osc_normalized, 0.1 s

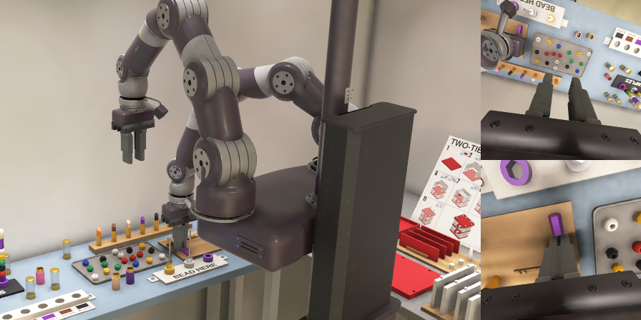R 452 -53 23, 0 0 -100, 14 99 0, 3. L 455 106 312, -1 -1 -100, 2 100 -1, 26. Base. Camera -883 1168 902, 64 -69 -33, -72 -69 5

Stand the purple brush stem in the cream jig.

[0.003, 0.001, 0.025, 0.000, 0.000, 0.000, 1.00, 0.000, 0.000, 0.000, 0.000, 0.000, 0.000, 0.45, 0.000, 0.000, 0.000]
